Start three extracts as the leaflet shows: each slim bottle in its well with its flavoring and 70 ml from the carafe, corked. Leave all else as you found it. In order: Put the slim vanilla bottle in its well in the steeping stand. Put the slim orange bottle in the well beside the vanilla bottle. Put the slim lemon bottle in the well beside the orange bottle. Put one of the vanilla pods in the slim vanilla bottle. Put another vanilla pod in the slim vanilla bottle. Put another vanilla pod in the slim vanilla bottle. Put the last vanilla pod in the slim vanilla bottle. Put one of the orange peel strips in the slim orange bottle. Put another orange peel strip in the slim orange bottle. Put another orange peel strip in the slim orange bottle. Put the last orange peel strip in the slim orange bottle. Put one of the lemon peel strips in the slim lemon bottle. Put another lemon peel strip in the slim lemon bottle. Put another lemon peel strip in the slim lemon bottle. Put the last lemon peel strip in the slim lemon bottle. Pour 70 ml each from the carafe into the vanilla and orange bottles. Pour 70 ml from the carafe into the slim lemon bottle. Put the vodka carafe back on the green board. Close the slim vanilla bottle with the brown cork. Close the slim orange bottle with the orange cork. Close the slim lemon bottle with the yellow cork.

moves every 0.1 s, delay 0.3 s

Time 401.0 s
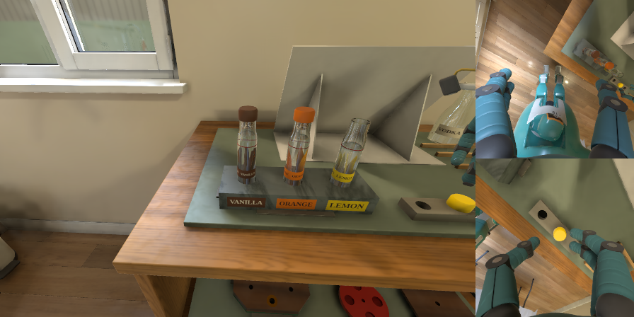C531 R596543314500600500569500573046t500468645i512531647m488531647e634443266 L467461305500600500589500545126t500575645i512426647m488426647e423427250 E473531

R502502500
hold
hold
R499505499
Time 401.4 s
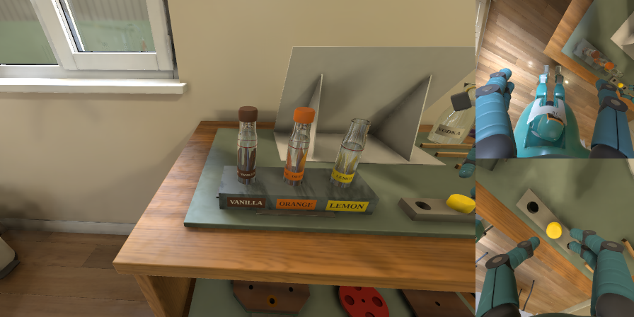C531 R599547313500600500569500572046t500468645i512531647m488531647e634443265 L467461305500600500589500545126t500575645i512426647m488426647e423427250 E473531

R498510499
R498518500
R499522500
R500519500
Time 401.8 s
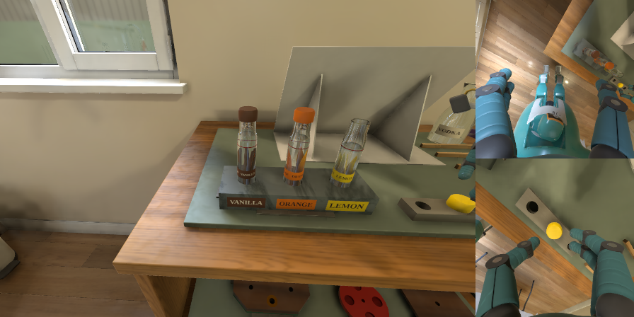C531 R599549313500600500569500572046t500468645i512531647m488531647e633444267 L467461305500600500589500545126t500575645i512426647m488426647e423427250 E473531

R500513500
hold
hold
hold
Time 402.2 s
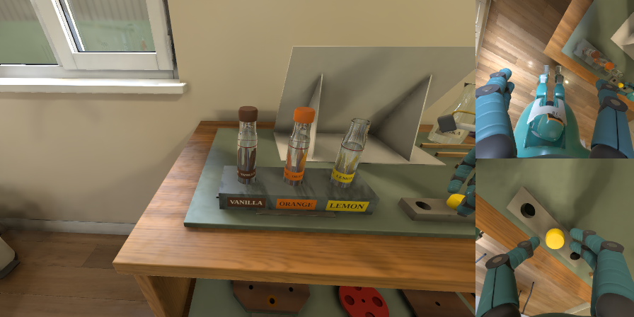C531 R599557313500600500569500572046t500468645i512531647m488531647e631445273 L467461305500600500589500545126t500575645i512426647m488426647e423427250 E473531

Rt500503500i500496500m500496500
Rt500504500i500495500m500495500
Ri500495500m500495500
Rt500504500i500495500m500495500
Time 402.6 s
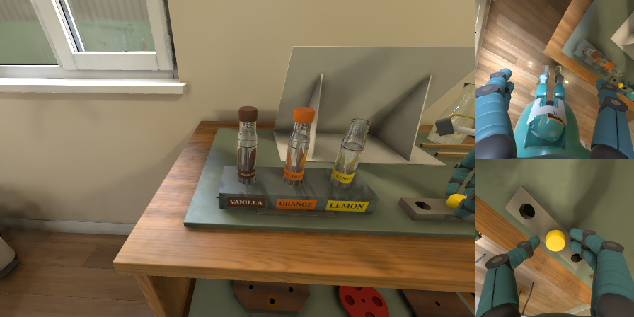C531 R599557313500600500569500572045t500468645i512530647m488530646e631445273 L467461305500600500589500545126t500575645i512426647m488426647e423427250 E473531

Rt500504500i500495500m500495500
Rt500504500i500495500m500495500
R500501500t500504500i500495500m500495500
Rt500504500i500495500m500495500
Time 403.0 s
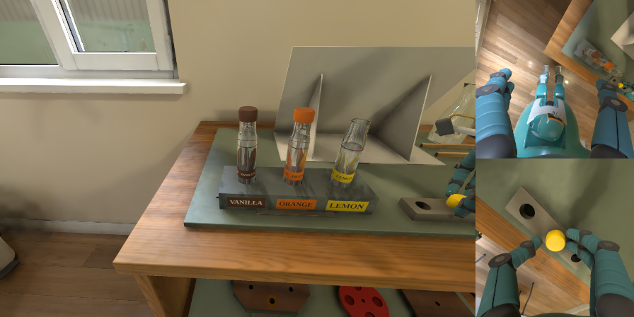C531 R599557313500600500569500572033t500473645i512524647m488524646e631445273 L467461305500600500589500545126t500575645i512426647m488426647e423427250 E473531

Rt500504500i500495500m500495500
Rt500499500i500495500m500501500
Rt500504499i500497499m500496499
Rt500515495i500490496m500489496
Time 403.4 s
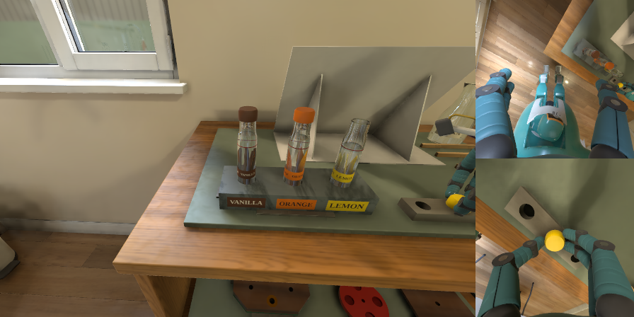C531 R599557313500600500569500572025t500477645i512519647m488520647e631445273 L467461305500600500589500545126t500575645i512426647m488426647e423427250 E473531

Rt500525490i500483493m500481493
Rt500527488i500480492m500479492
Ri500479492
Rm500479491
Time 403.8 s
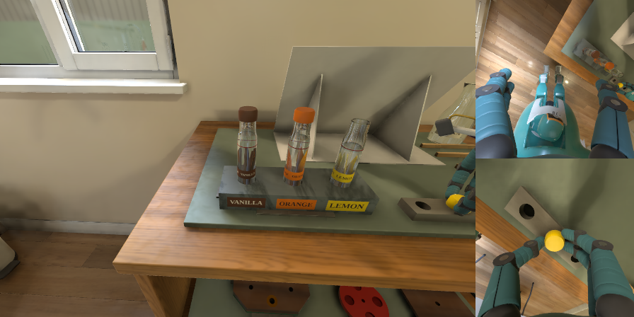C531 R599557313500600500569500572022t500479645i512518646m488518646e631445273 L467461305500600500589500545126t500575645i512426647m488426647e423427250 E473531

R500500500
hold
hold
R500497500
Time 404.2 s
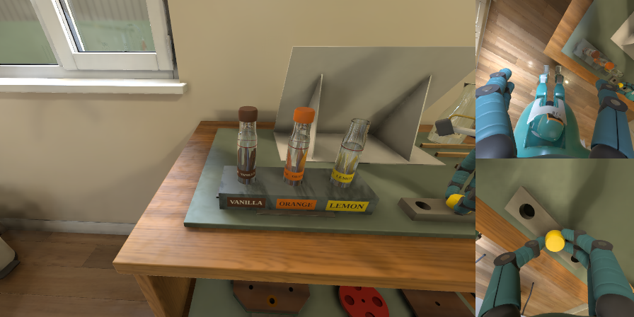C531 R599557313500600500569500572021t500479645i512517646m488518646e631445273 L467461305500600500589500545126t500575645i512426647m488426647e423427250 E473531

R499492500
R496483501
R490474503499500500500
R481467505
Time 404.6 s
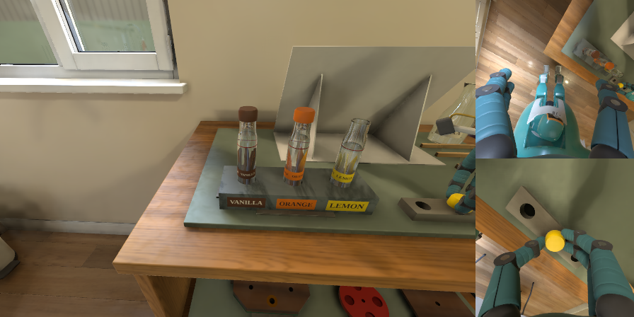C531 R598556313500600500569500572021t500479645i512517646m488518646e631445272 L467461305500600500589500545126t500575645i512426647m488426647e423427250 E473531

R474462506499500499500
R468461508
R463462508
R460463508
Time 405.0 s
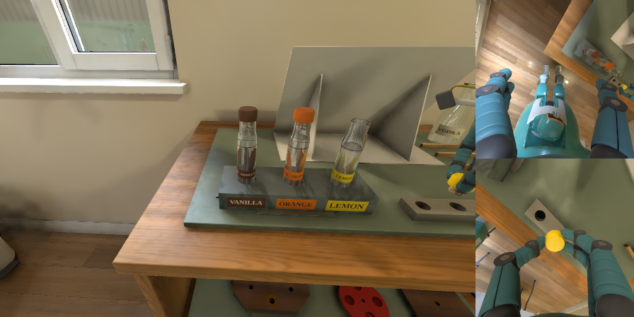C531 R591542315500600499569500572021t500479645i512517646m488518646e632443269 L467461305500600500589500545126t500575645i512426647m488426647e423427250 E473531

R459464509
R458465509
R458467508501500501500
R460472507
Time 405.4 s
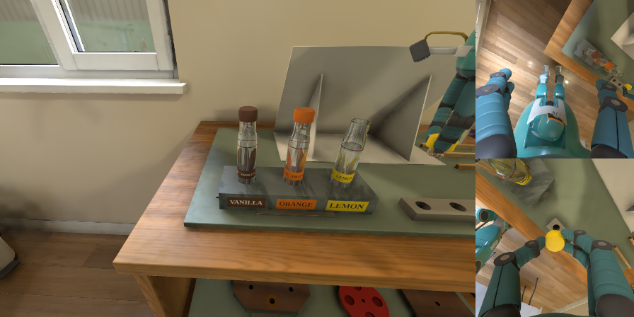C531 R574526319501600499569500572021t500479645i512517646m488518646e629442276 L467461305500600500589500545126t500575645i512426647m488426647e423427250 E473531

R466478506
R475485504500501500500e483493517
R485491503 Le500500500
R493496501
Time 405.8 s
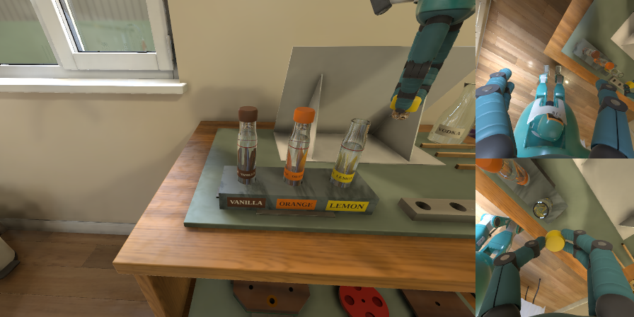C531 R557513322500600500569500572021t500479645i512517646m488518646e621441287 L467461305500600500589500545126t500575645i512426647m488426647e423427250 E473531

hold
hold
hold
hold
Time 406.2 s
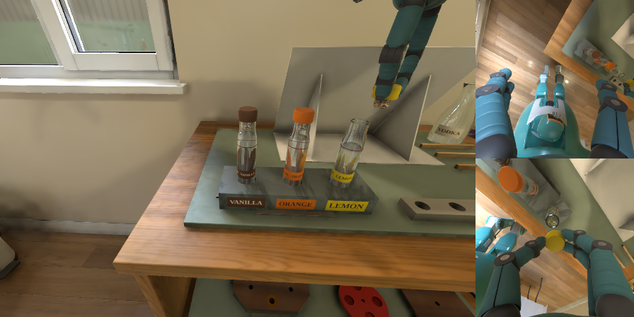C531 R552511323500600500570500571021t500479645i512517646m488518646e618440290 L466461306500600500589500545126t500575645i512426647m488426647e423428251 E473531

hold
R500501501
hold
hold
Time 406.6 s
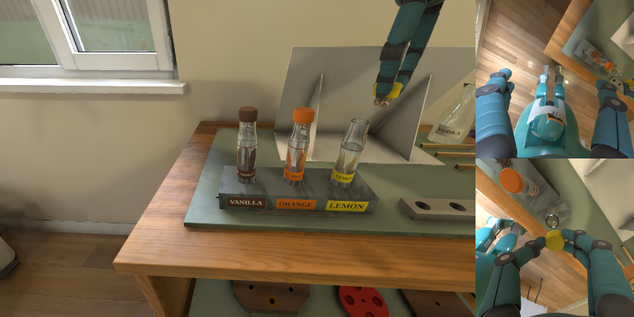C531 R553511323500600500570500571021t500479645i512517646m488518646e618440290 L467461305500600500589500545126t500575645i512426647m488426647e423427250 E473531

hold
R497504502e496498504
R494508503e493497508
R492511504501500499500
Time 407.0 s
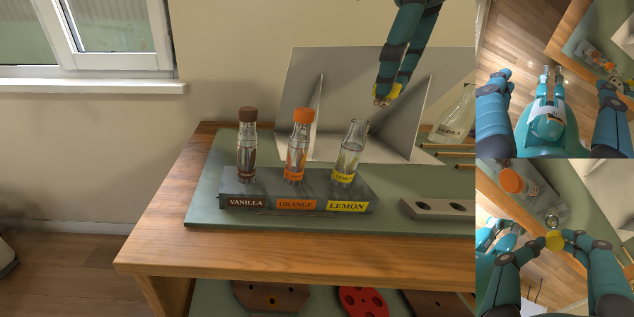C531 R553511323500600500570500571021t500479645i512517646m488518646e618440290 L467461305500600500589500545126t500575645i512426647m488426647e423427250 E473531

R491514504
R494512503
R498511502
R500509500
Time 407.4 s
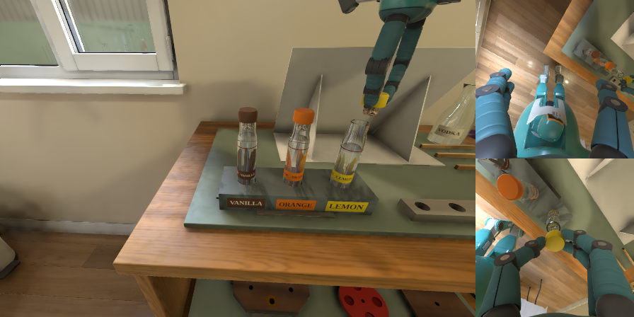C531 R549516325501600500570499571021t500479645i512517646m488518646e614440293 L467462306500600500589500545126t500575645i512426647m488426647e423428250 E473531

R500506500
R499503500
hold
R500500500
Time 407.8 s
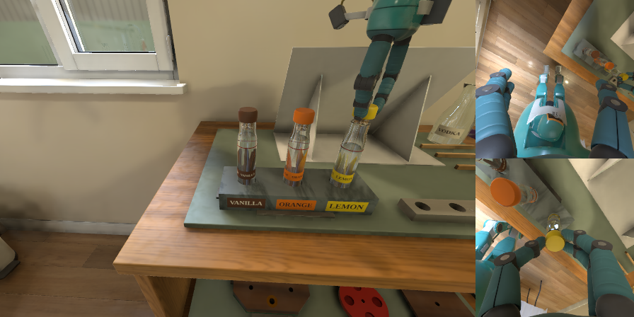C531 R549520325501600500570499571021t500479645i512517646m488518646e613441295 L467461305500600500589500545126t500575645i512426647m488426647e423427250 E473531

hold
hold
hold
R500501500
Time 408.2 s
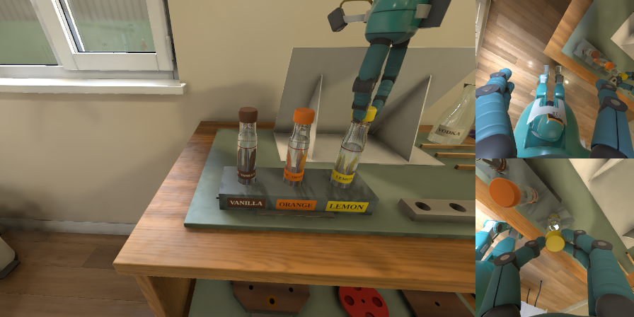C531 R549520325501600500570499571021t500479645i512517646m488518646e613441295 L467461305500600500589500545126t500575645i512426647m488426647e423427250 E473531

R500503500
R500504500
R500505500
R500505500
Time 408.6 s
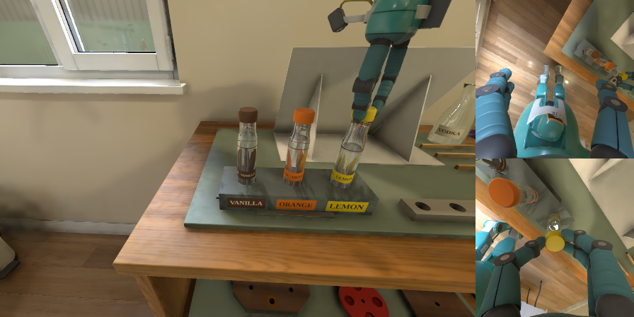C531 R549521325501600501570499571021t500479645i512517646m488518646e613441295 L467461305500600500589500545126t500575645i512426647m488426647e423427250 E473531

R500505500
R501507500
R501508500
R500500501500500500500
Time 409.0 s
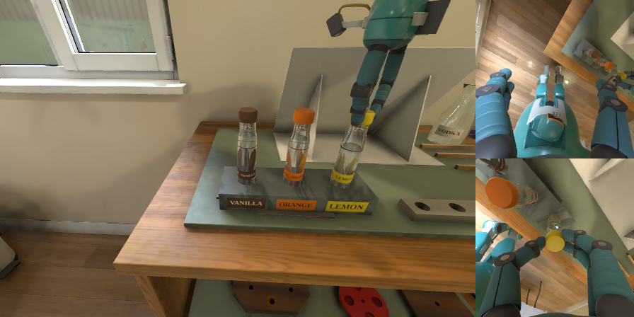C531 R549522325501600501570499571021t500479645i512517646m488518646e613442295 L467461305500600500589500545126t500575645i512426647m488426647e423428250 E473531

R501500500
hold
hold
hold
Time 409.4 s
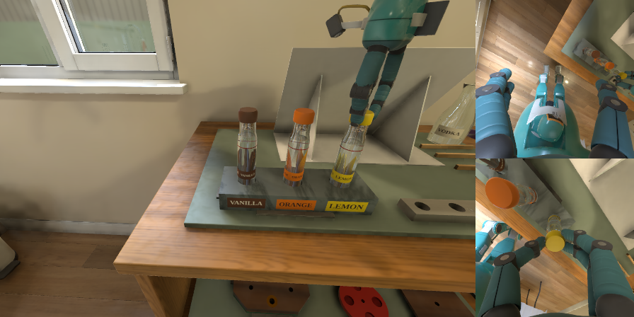C531 R549522326501600501570499571021t500479645i512517646m488518646e613442295 L467462306500600500589500545126t500575645i512426647m488426647e423428250 E473531

hold
Rt500523490i500481492m500482493
Rt500511496i500491497m500491497
Rt500499500i500501500m500501500
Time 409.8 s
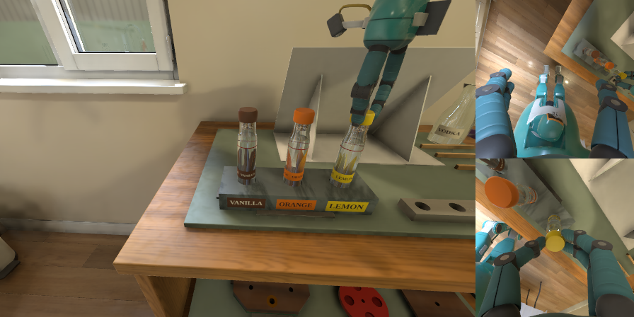C531 R549522325501600501570499571021t500479645i512517646m488518646e613442295 L467461305500600500589500545126t500575645i512426647m488426647e423427250 E473531

Rt500498500i500502500m500502500
Rt500498500i500503500m500503500
R500501500t500497500i500503500m500503500
Rt500492500i500510500m500509500
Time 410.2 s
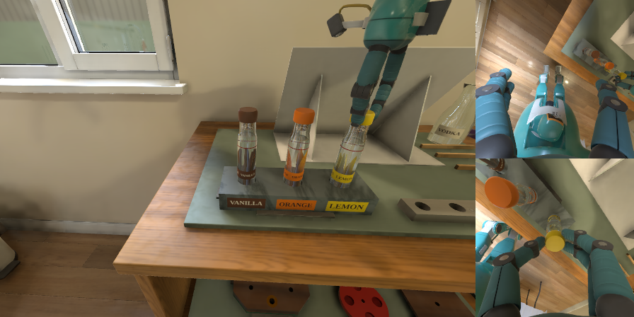C531 R549522325501600501570499571025t500477645i512519647m488520646e613442295 L467461305500600500589500545126t500575645i512426647m488426647e423427250 E473531

Ri500508500m500507500
Rt500497500
Rm500502500
Rt500500501
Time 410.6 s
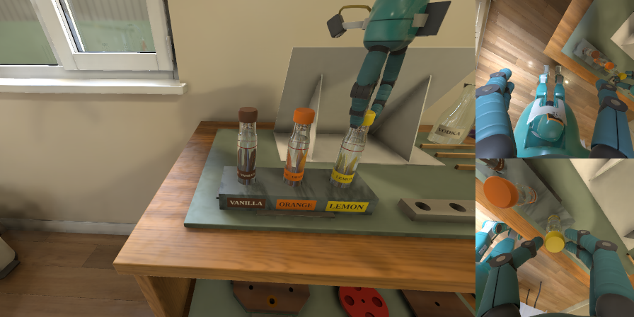C531 R549522325501600501570499571039t500470645i512527647m488527646e613442295 L467461305500600500589500545126t500575645i512426647m488426647e423427250 E473531

hold
hold
R500496500
R500491499t500496500i500504500m500505500
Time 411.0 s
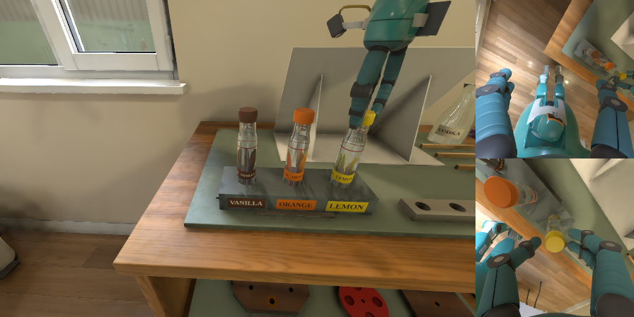C531 R549522325501600501570499571042t500470646i512529647m488528646e613442295 L467461305500600500589500545126t500575645i512426647m488426647e423427250 E473531

R500483498t500488500i500513500m500513500
R500476497t500487500i500514500m500514500
R500470493500500499500i500510500m500510500
R500468486
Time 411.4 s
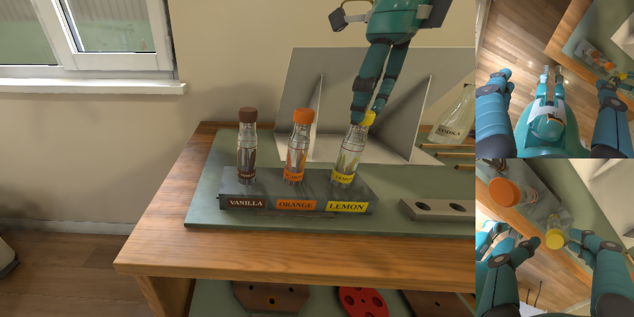C531 R549518325501600501570499571051t500465646i512533647m488533646e614441294 L467461305500600500589500545126t500575645i512426647m488426647e423427250 E473531

R499469478
R499472473
R499476474
R499480477
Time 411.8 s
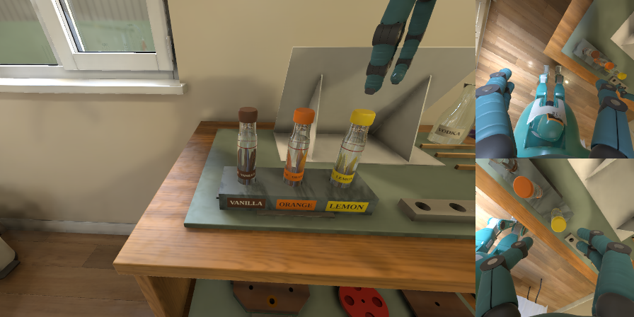C531 R548503317501600501570498571069t500456646i512542647m488543646e616438290 L467461305500600500589500545126t500575645i512426647m488426647e423427250 E473531

R500486483
R500491489
hold
R500499499
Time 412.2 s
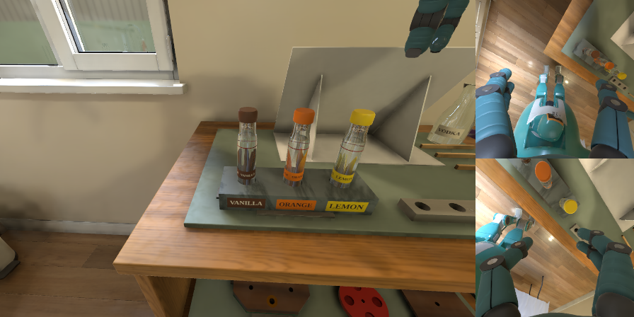C531 R548496309501600501570498571069t500456646i512542647m488543646e619437287 L467461305500600500589500545126t500575645i512426647m488426647e423427250 E473531

hold
hold
hold
hold
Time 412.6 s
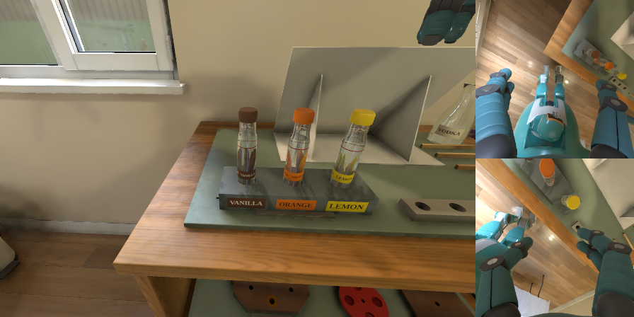C531 R548495308501600501570499571069t500456646i512542647m488543646e619436286 L467461305500600500589500545126t500575645i512426647m488426647e423427250 E473531

hold
hold
hold
hold
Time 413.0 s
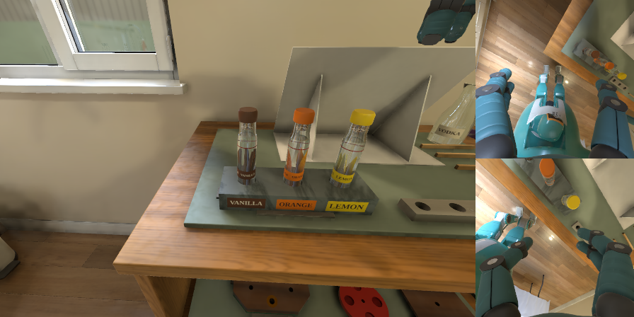C531 R548495308501600501570499571069t500456646i512542647m488543646e619436286 L467461305500600500589500545126t500575645i512426647m488426647e423427250 E473531

hold
hold
hold
hold
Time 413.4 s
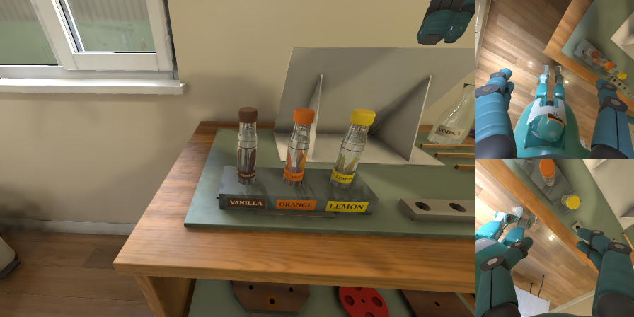C531 R548495308501600501570499571069t500456646i512542647m488543646e619436286 L467461305500600500589500545126t500575645i512426647m488426647e423427250 E473531

hold
hold
hold
hold
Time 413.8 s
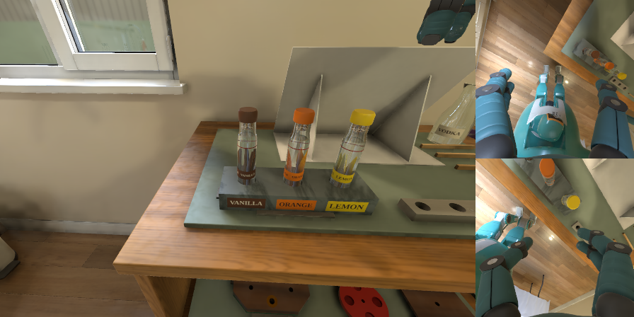C531 R548495308501600501570499571069t500456646i512542647m488543646e619436286 L467461305500600500589500545126t500575645i512426647m488426647e423427250 E473531

done
